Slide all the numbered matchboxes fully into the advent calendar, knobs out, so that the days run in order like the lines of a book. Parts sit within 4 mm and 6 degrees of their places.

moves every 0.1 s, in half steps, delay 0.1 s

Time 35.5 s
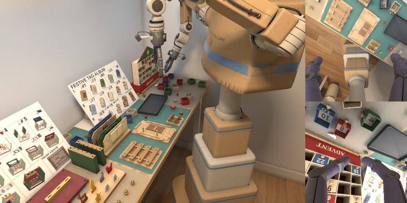C531 R522636582455588487523498403023t500480646i500519647e552519600 L503579455500600500486500599126t500575646i500426647e532503410

R587556460499432496500
R584552462501426496500
R585552460501420494500
R585552460501418494500
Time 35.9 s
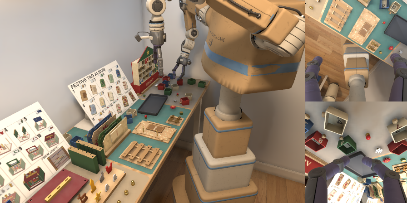C531 R539648574470589467568496427023t500480646i500519647e555529604 L503579455500600500486500599126t500575646i500426647e532503410

R583552460501420494500
R574546464503432494500
R559536470503448496500
R535518483501470496500
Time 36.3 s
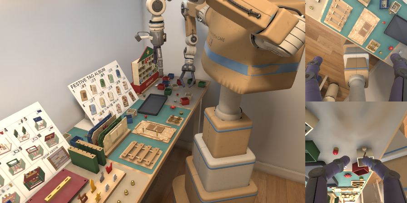C531 R555658566491590458594494467023t500480646i500519647e559539605 L503579455500600500486500599126t500575646i500426647e532503410

R513504492500488498500
R502498498
hold
hold
hold
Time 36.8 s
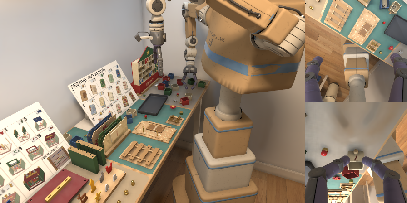C531 R556659566494590458596493472023t500480646i500519647e559540605 L503579455500600500486500599126t500575646i500426647e532503410

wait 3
R500526486
R498554471
R498552471
R499534480t500505500i500494500
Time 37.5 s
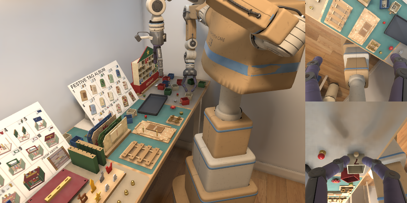C531 R556666562494590457596493472023t500480646i500519647e564549606 L503579455500600500486500599126t500575646i500426647e532503410

R500518488
Rt500505500i500494500
R503500496t500505500i500494499
Rt500505500i500494499
